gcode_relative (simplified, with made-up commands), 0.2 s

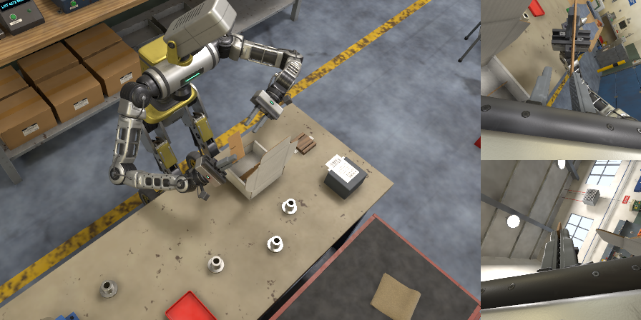R 519 -177 292, 47 61 64, 60 32 -74, 2. L 454 -26 279, 14 -92 -35, -74 -34 59, 28. Base. Camera 1026 -787 1429, -35 45 -82, 71 70 8

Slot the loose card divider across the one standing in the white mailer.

T1 G91 G1 X0.0 Y0.0 Z0.0 A0.0 B0.0 C0.0 S0.4
T2 G91 G1 X-2.0 Y-8.7 Z7.3 A-4.4 B3.2 C4.4 S28.1
